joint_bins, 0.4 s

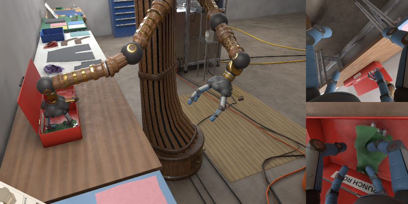R joints 89 53 67 51 -73 -82 -44, -296 -848 908, -31 28 -91, 0 -96 -30, 76, tips 0 -47 179, 47 0 179, 0 48 179, -48 0 179. L joints -49 59 -34 27 65 -75 -169, 407 -547 990, -44 -39 -81, 70 -72 -2, 160, tips 0 89 179, 90 0 179, 0 -90 179, -90 0 179. Torso joints 529. Base. Camera 643 -1505 1599, -41 76 -51, 89 46 -3

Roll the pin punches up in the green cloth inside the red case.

126 128 128 133 129 126 124 99 128 128 128 128 128 128 128 128 128 128 128 128 128 128 128 128 128 128 128 208 128 128 128 128 128 128 128 128 128 128 128 128 128 128 128 128
